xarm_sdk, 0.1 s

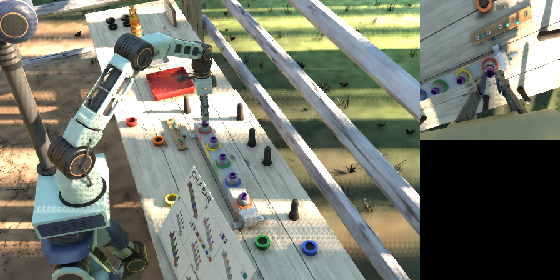R 489 374 142, 0 0 -100, 0 100 0, 23. Base. Camera 291 -1075 1268, 11 75 -65, 98 -19 -5
arm.set_servo_cartesian([488.7, 373.6, 142.5, -179.8, -0.2, 179.9])
arm.set_gripper_position(141)
base.move(0.0, 0.0, 0.0)

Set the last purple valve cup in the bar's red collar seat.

arm.set_servo_cartesian([488.7, 373.6, 136.5, -179.8, -0.1, 179.9])
arm.set_gripper_position(118)
